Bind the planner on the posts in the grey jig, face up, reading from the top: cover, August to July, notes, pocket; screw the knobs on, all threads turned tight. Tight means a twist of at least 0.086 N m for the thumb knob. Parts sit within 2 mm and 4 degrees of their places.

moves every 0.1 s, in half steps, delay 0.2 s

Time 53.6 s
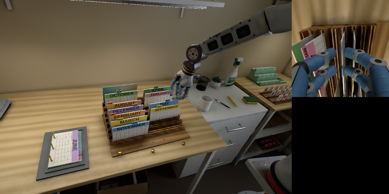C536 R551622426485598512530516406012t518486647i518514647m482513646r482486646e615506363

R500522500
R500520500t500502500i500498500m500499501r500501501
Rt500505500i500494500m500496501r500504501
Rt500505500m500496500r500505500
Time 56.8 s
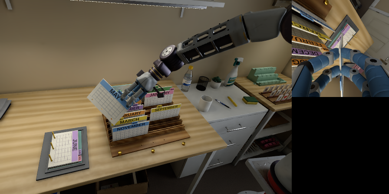C536 R481608381428565475466436431000t518494646i518506646m482506646r482494646e596514358

R407552428467526514500
R409556430467526514500
R410564436465526516500
R410572442465528518500
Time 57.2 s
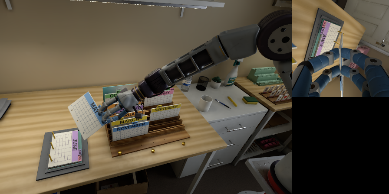C536 R463617368419553475463420452000t518494646i518506646m482506646r482494646e582524355

R417580457465528518500
R430580471467524518500
R451570485473518518500
R469552492481512513500
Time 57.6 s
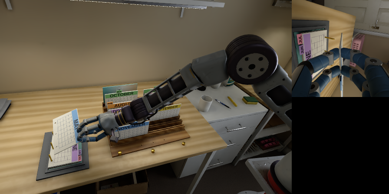C536 R443633358408533480469406485000t518494645i518506646m482506646r482494646e566542352

R486530499490506507500
hold
hold
hold
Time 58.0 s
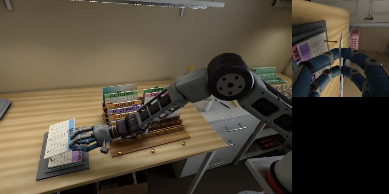C536 R440638358406528482473404492000t518494645i518506646m482506646r482494646e561551351

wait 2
R502508500
R502512500502500500500
R500514500
R500514500
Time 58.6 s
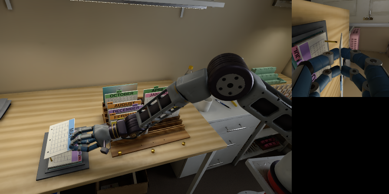C536 R441639358406528482473404492000t518494645i518506646m482506646r482494646e560552351

R500516500
R500514500
R500514500
R500514500t500527482i500460470m500461469r500539469
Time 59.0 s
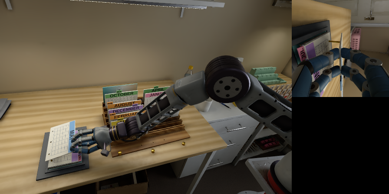C536 R441643358406528482473404492000t518494645i518506646m482506646r482494646e559554352

R500516500
R500516500
hold
hold
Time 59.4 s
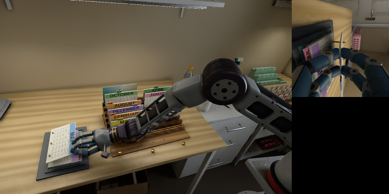C536 R441646358406528482473404491000t518494646i518506646m482506646r482494646e558556352

hold
hold
R500512500
R500524500t500521487i500468479m500468478r500532478
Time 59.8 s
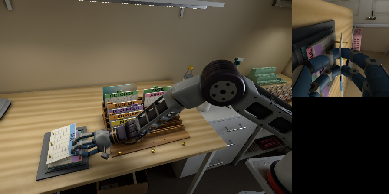C536 R441646358406528482473404491000t518494646i518506646m482506646r482494646e558556352

R500520500t500508496i500488494m500488494r500512494
Rt500499500i500500501m500500501r500501500
Ri500501500m500501500r500500499
Rr500500499
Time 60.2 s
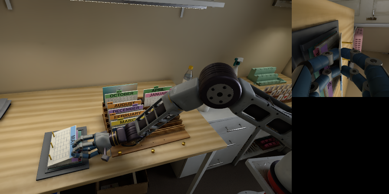C536 R441650358406528482473404492000t518493646i518507646m482507647r482493647e557559352

Rt500500499i500500499m500500499r500500499
Rt500498499i500502499m500502499r500498500
Rt500495500i500505499m500505499r500494500
Rt500494501i500505500m500505500
Rt500496501
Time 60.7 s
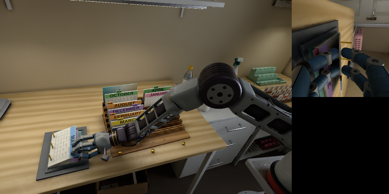C536 R441650358406528482473404492005t518489645i518510646m482510646r482489646e557559352

R504500500
R518498503
R537494508
R549480509500498500500
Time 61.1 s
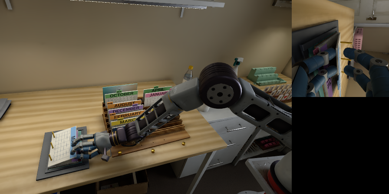C536 R442650358406528482473404491013t518485646i518514646m482514646r482485646e558558352

R557464508502496498500t500501500
R571442507510490493500
R583428507515482489500
R593420514523474486500
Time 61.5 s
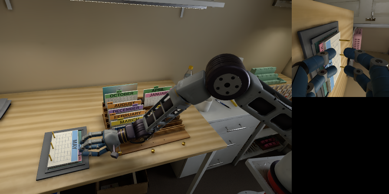C536 R453644359406530481472405489012t518486646i518514646m482514646r482486646e565545355

R596424522529468484500
R597432540533464482500
R594442558535462482500
R589454576535460484500
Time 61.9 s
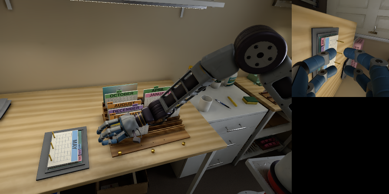C536 R476626364417546469467414462012t518486646i518514646m482514646r482486646e582525358

R582464589535460484500
R577472599535460484500
R575474601535460484500
R573480603533462482500
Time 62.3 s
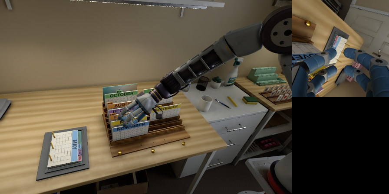C536 R495618382433564461474431432012t518486646i518514646m482514646r482486646e596517365

R571480604533462482500
R571482604533462484500
R571480604533462482500
R571482606535464482500
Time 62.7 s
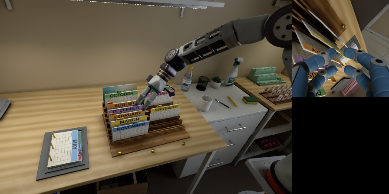C536 R511614404452580463489453413012t518486646i518514646m482514646r482486646e601517372

R569482606535464482500
R569484604533462480500
R567490604533462480500
R563496602533464482500
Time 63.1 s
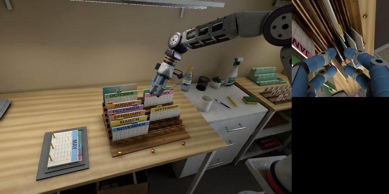C536 R527611426473593474510476403012t518486646i518514646m482514646r482486646e604519377

R556502592529468482500
R541508569521476487500
R525512546515484491500
R512510523
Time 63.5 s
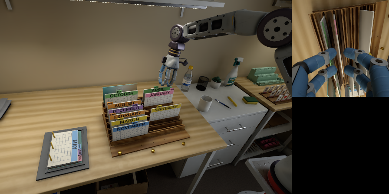C536 R539610444488598488528492404012t518486646i518514646m482514646r482486646e605522382

hold
R500500502
hold
R500502500
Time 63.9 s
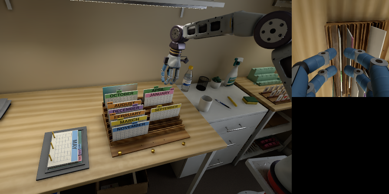C536 R541612448491599492533496406012t518486646i518514646m482514646r482486646e605523383

R500516500
R500528500500498498500
R500532500
R500526500
R500524500
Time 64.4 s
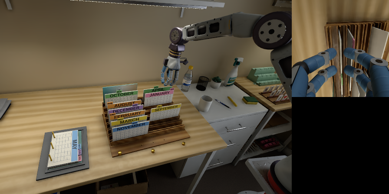C536 R541616449492599492534495406012t518486646i518514646m482514646r482486646e603524384

R500520500t500501500i500499500m500499500r500501500
R500512500t500505500i500496500m500496500r500504500
hold
Rt500505500i500496500m500496500r500505500
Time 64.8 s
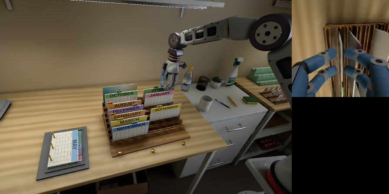C536 R541621448492599492534495406011t518487646i518513646m482514646r482486646e603526385

Rt500505500i500496500m500496500r500505500
Rt500505500i500496500m500496500r500505500
Rt500499500i500501500m500498500r500505500
Rt500506497i500491496m500491496r500508496
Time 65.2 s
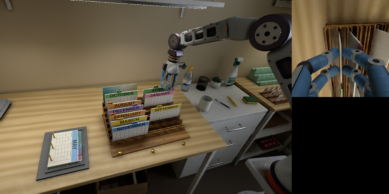C536 R541621449492599492534495406001t518493647i518509647m482509647r482491647e603526385

Rt500518490i500474486m500474486r500524486
Rt500528482i500462473m500462473r500536473
R500496500t500530480i500460470m500460469r500539470
R500484500t500529480
R500468500m500461470r500538471
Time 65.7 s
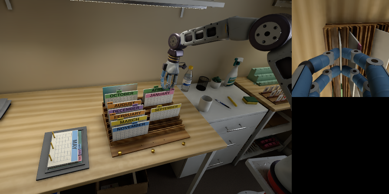C536 R541621448492599492534495406000t518495646i518507646m482507646r482495645e603526385

R500452500
R500440500500502502500t500528481
R506432502491508513500
R510426501482514525500
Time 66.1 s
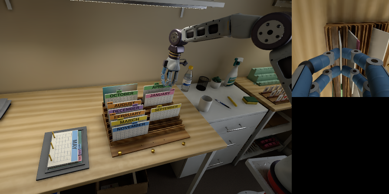C536 R541613448492599492534496406000t519495645i518507645m482507646r482495645e605523383

R504426502474522538500
R488430497471526544500
R459436489469530546500
R428442477469532546500
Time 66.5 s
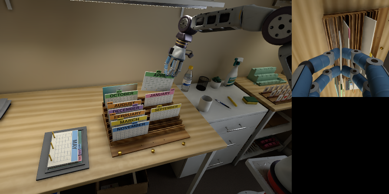C536 R541597448469593481523488403000t519495645i518507645m482507646r482495645e614518384

R407458462470532538500
R394476449470528528500
R389494435467524520500
R395508427467522514500
